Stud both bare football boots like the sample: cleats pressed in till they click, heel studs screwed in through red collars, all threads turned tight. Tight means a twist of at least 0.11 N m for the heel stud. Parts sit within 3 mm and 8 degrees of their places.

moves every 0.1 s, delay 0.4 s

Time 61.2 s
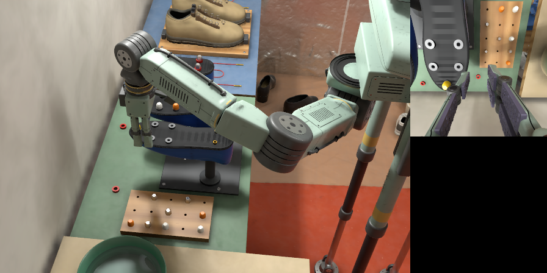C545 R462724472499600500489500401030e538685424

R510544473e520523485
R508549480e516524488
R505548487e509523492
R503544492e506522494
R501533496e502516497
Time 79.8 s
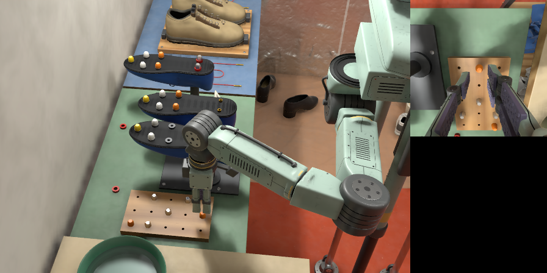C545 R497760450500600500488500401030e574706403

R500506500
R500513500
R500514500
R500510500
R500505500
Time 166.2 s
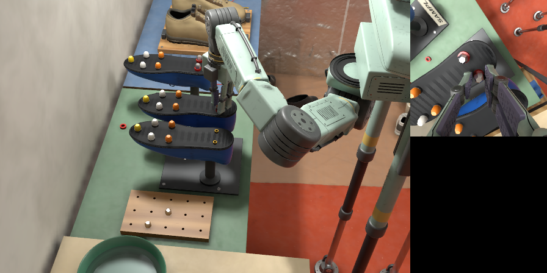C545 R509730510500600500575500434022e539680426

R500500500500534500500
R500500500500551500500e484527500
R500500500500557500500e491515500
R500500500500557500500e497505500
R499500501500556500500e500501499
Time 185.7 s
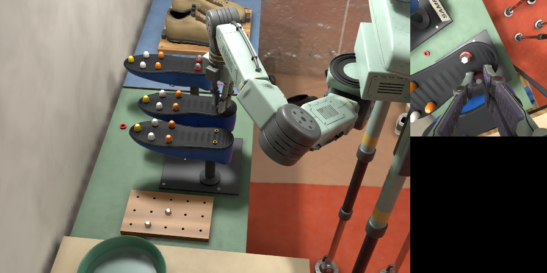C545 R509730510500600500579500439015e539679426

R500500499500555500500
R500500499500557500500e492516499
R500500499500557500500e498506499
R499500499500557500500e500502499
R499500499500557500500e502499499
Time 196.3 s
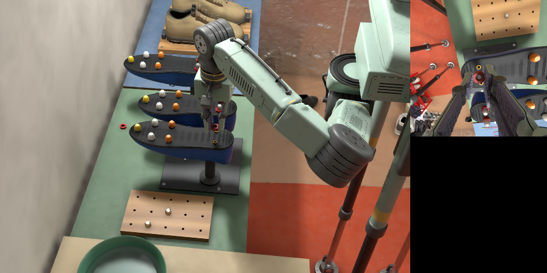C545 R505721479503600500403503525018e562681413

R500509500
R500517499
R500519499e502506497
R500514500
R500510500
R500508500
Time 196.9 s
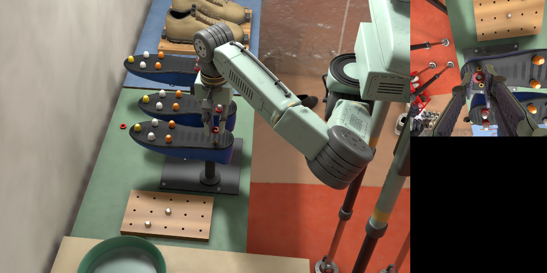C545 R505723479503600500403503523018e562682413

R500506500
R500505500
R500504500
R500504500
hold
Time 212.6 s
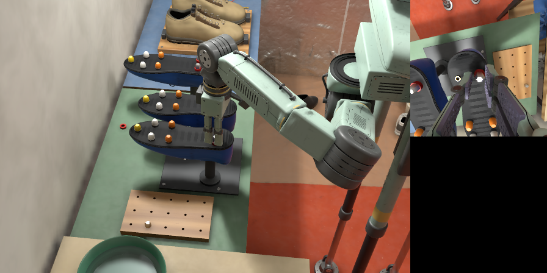C545 R505730479500600500478500402022e566680412

R500500500500447500500e500499500
R500500500500455500500e499501500
R500500500500467500478e500501500
R500500500500481500500
R500500500500491500500
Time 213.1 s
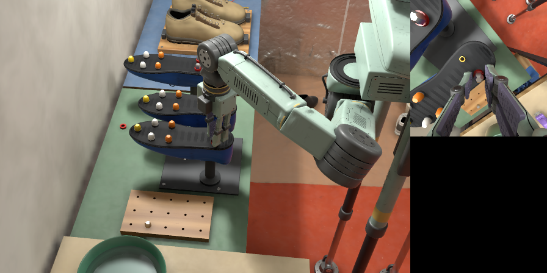C545 R505730479500600500572500431022e565680412

hold
R500500500500503500500
R500500500500523500500
R500500500500544500500
R500500500500555500500e484529494
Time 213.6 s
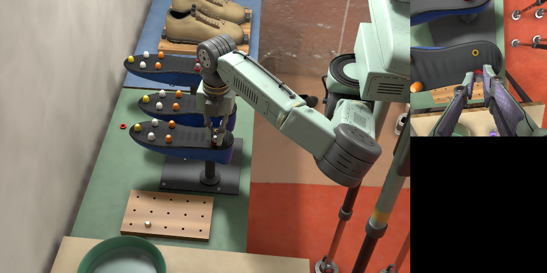C545 R505730479500600500597500476015e566680413

R500500500500557500500e493514497
R500500500500557500500e497506499
R500500500500556500500e499501500
R499500500500557500500e502495501
R499500501500556500500e500498501
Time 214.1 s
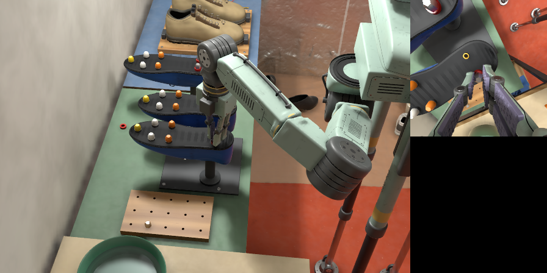C545 R505730479500600500572500431014e561688411

R499500501500557500500e499501500
R499500501500558500500e499501500
R500500501500557500500e500499500
R500500502500557500500e500499500
R500500502501556500500e501499500
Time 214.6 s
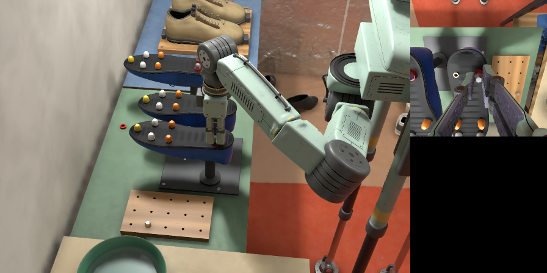C545 R505730479500600500488500401014e561689410

R500500502501558500500e499502500
R500500502501558500500e499500501
R501500502500557500500e498502500
R501500502500557500500e499501500
R501500502500558499500e500497501
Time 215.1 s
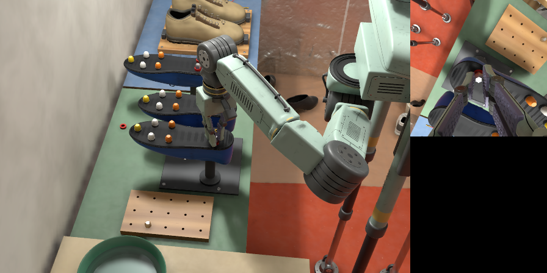C545 R505730478500600500409500459014e561689410

R501500502501556499500e500499501
R502500502501557499500e499501500
R502500502500558499500e499500500
R502500502500557499500e497503500
R502500501500557499500e500500500
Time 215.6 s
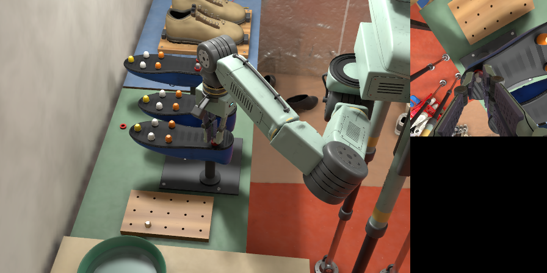C545 R505730478500600499425500566014e561689410

R502500501500556499500e497506499
R502500501500551499500e492513499
R502500501500542499500
R502500500500526499500
hold
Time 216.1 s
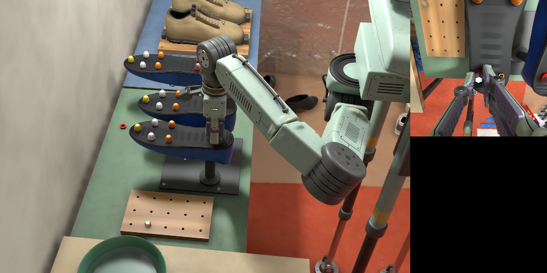C545 R505730479500600500518500598014e560690410

hold
hold
R502500500500500499510
R502500500500500499508
hold
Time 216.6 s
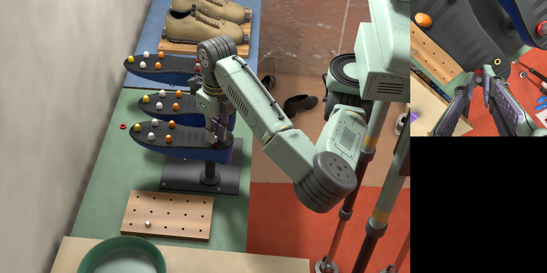C545 R505730479499600500571501570014e557696410

R500500500
R499500500500487500500e504493500
R499500500500465500500e510481501
R500500500500449500500e515472503
R500500500500444500500
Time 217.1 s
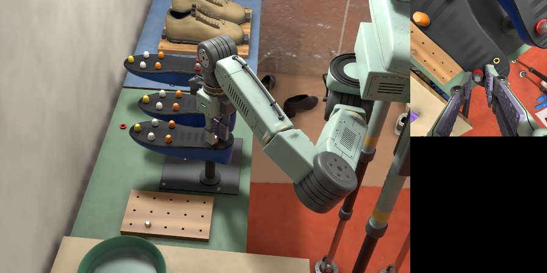C545 R505730479500600500571500570022e557696410

R500500500500443501500e516471506
R500500500500442500500
R500499500500442500500e507488503
R500500500501442500500e500502500
R499500500500443501500e500502499
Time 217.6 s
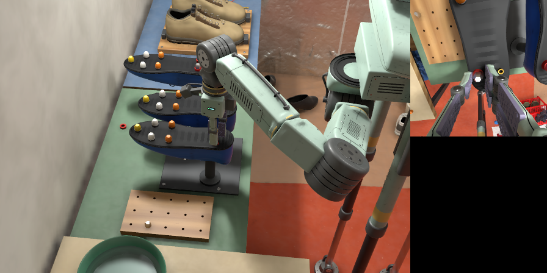C545 R505730479500600500516500599022e562687411

R500500500500443500500e501499500
R501500500500443500500e501501499
R500500500500442500500e500500500
R500500500500442500500e500500500
R500500500500444500500e499501500
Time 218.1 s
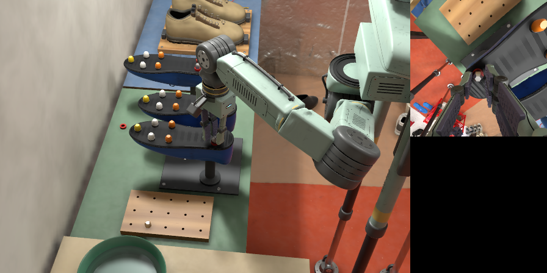C545 R505730479500600500423500564022e565680412

R500500500500444500500e497505499
R500500500500443500500e501499500
R500500500500442500500e501498501
R500500500500442500500e498502500
R500500500500442500500e500499500
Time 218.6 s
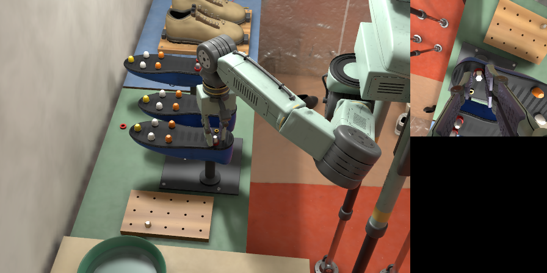C545 R505730479500600500406500465022e565680412

R500500500500442500500e500498501
R500500500500443500500e499502500
R500500500500442500500e501499500
R500500500500443500500e501498500
R500500500500443500500e499502499
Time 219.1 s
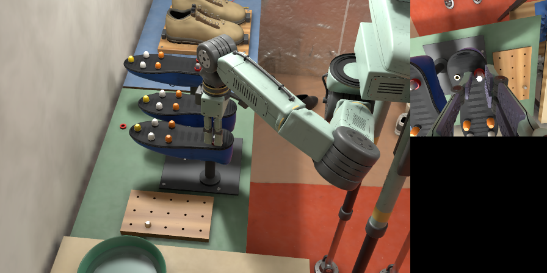C545 R505730479500600500483500402022e565681412

R500500500500449500500e500500500
R500500500500459500500e503496501
R500500500500473500478e502498500
R500500500500486500500
hold
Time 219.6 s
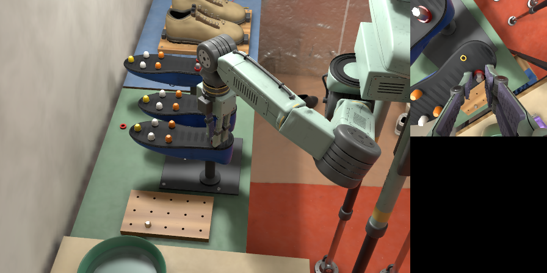C545 R505730479500600500576500435022e565680412

R500500500500499500500
R500500500500512500500
R500500500500534500500
R500500500500550500500e486528493
R499500500500556500500e489521495
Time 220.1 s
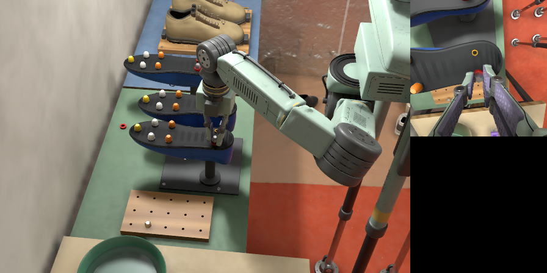C545 R505730479500600500596500473015e566679413

R499500500500556500500e494511498
R499500500500556500500e500502499
R499500500500557500500e499502500
R499500501500557500500e500500500
R499500501500557500500e499501500
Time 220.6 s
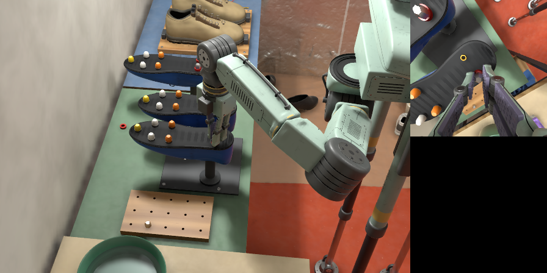C545 R505730479500600500563500422014e561688411

R499500501501556500500e500500500
R499500501501556500500e501497501
R499500501500557500500e500498501
R499500502500557500500e498502500
R499500502501557500500e499500500
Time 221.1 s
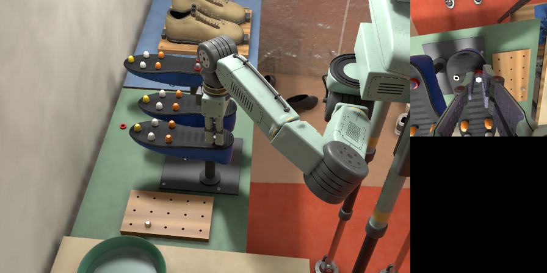C545 R505730479500600500466500406014e561689410

R499500502501558500500e498502500
R500500502501557500500e500500500
R500500502501557500500e502496501
R500500502500557500500e500499500
R500500502500557500500e499500500
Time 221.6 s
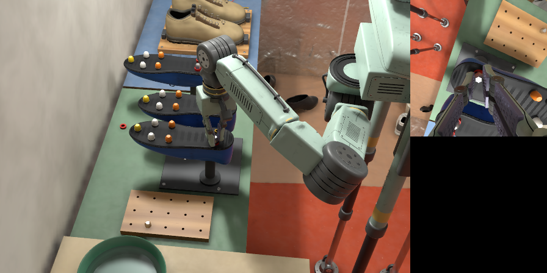C545 R505730478500600500404500471014e561689410

R501500502500557499500e499500500
R501500502501557499500e499503499
R501500502500557499500e500499500
R501500501500556500500e497504500
R501500501500556500500e498503500
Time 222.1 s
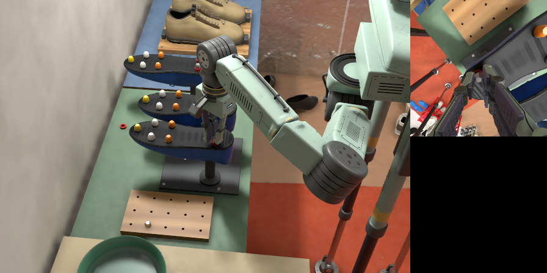C545 R505730478500600500433500574014e561689410

R501500501500553499500e496505500
R501500501500548499500e494511499
R501500501500534499500
R501500500500516499500
hold
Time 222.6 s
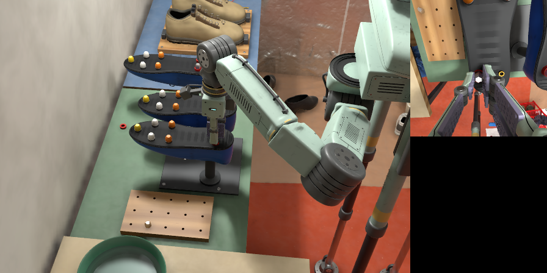C545 R505730479500600500518501598014e560690410

hold
R501500500500500500510
R501500500500500500508
hold
hold
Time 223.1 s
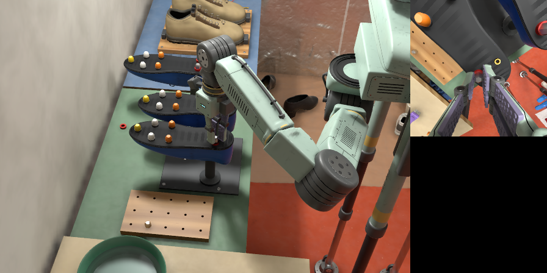C545 R505730479500600499571500570014e557695410

R499500500500496500500
R499500500500476500500e506487501
R500500500500455500500e513476502
R501500500500446500500e516471504
R500500500501444500500e517471505
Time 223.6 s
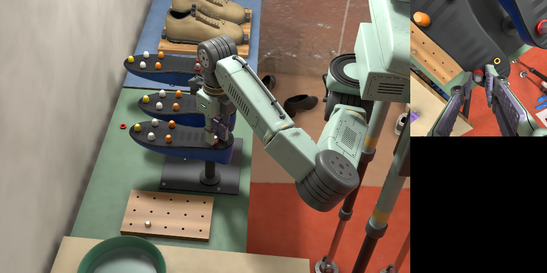C545 R505730479500600500571500570022e557695410

R500500500501443500500
R500500500500442500500e507487503
R500500500500443500500e499501500
R499500500500444500500e500500500
R500500500500443500500e501499500
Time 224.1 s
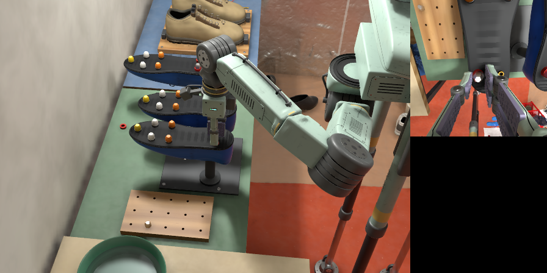C545 R505730479500600500506500600022e563684412

R501500500500442500500e499502500
R500500500500444500500e501500500
R500500500500443500500e501498501
R500499500500442500500e499502499
R500500500500443500500e497506498
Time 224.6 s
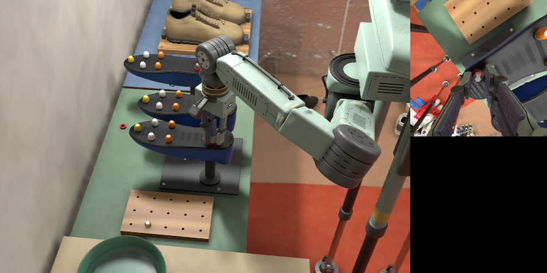C545 R505730479500600500416500555022e565680412

R500501500500442500500e500499501
R500500500500443500500e500499501
R500499500500443500500e499501500
R500500500500442500500e500499501
R500500500500442500500e500499501
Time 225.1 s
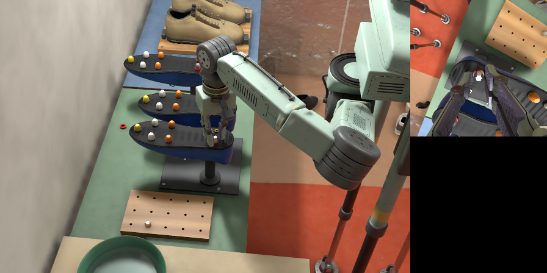C545 R505730479500600500410500456022e565681412

R500500500500444500500e499502499
R500500500500442500500e500499500
R500501500500443500500e500499500
R500500500500443500500e499501500
R500500500500445500500e501499500
